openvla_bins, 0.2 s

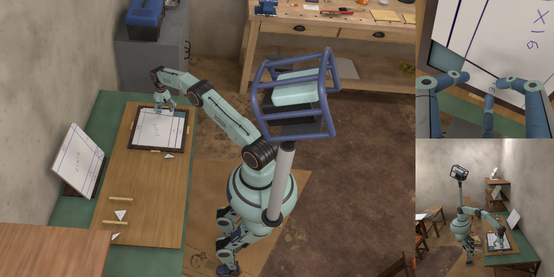R -250 -162 1953, 2 68 73, -99 -7 9, 46, tips 0 -38 139, 19 20 138, -19 21 137. Base. Camera 1443, 6 -65 -76

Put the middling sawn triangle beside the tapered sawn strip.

134 138 105 133 151 156 101 128 128 128 137 127 129 119 127 129 128 128 128
